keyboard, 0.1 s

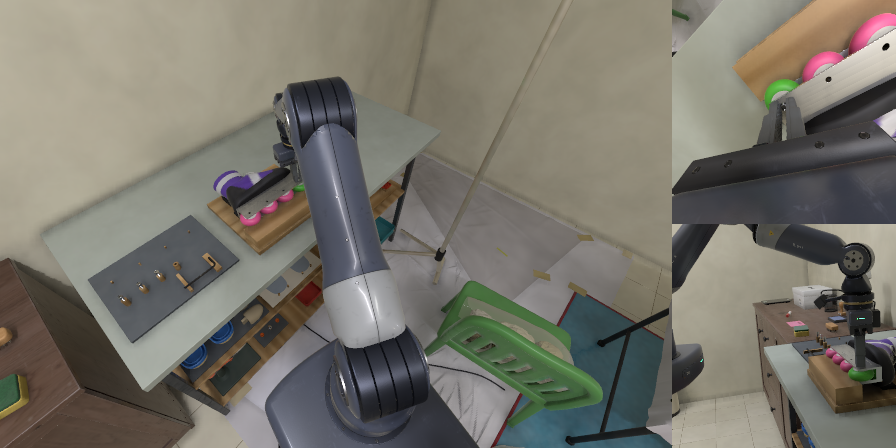R -103 620 686, 1 100 1, -86 1 -51, 9. Base. Camera 720, 1 78 63, 100 -1 0

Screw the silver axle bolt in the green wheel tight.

> x8
